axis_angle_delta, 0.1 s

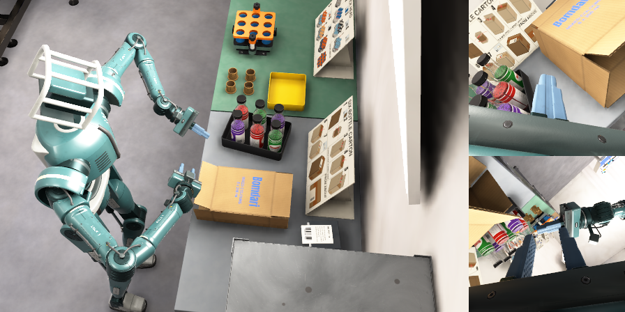R 395 22 1101, -11 91 -40, -88 10 47, 34. L 437 222 1060, 86 -31 -40, -51 -58 -64, 0. Base. Camera 723 -1049 2703, -8 58 -81, 99 11 -2

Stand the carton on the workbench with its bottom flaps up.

right position: 0.6 0.2 0.2; rotation: 0.03 0.62 -0.79 17.7
left position: 0.0 0.0 0.0; gripper: 0.0
base: 0.0 0.0 0.0
